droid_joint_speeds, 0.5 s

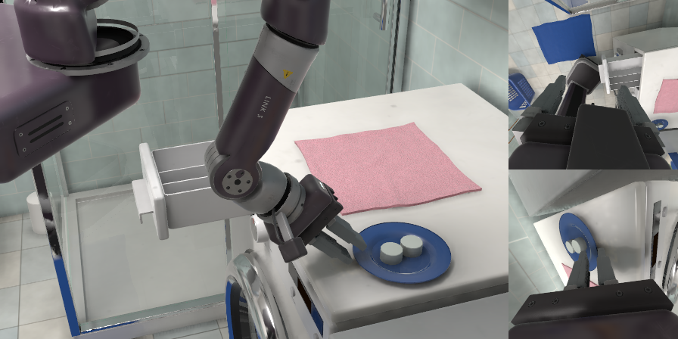R joints 50 49 76 80 -1 -71 -90, 263 -425 883, 47 -54 -69, -46 52 -72, 18. L joints -4 31 8 104 0 37 28, 460 160 1129, 0 0 -100, 41 -91 0, 94. Torso joints 890. Camera -428 -673 1453, 74 43 -52, 49 -87 -3

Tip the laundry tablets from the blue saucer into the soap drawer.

[0.01, 0.08, -0.01, -0.07, -0.01, 0.01, 0.00, 0.81, 0.00, 0.00, 0.00, 0.00, 0.00, 0.00, 0.00, 0.00, 0.000]
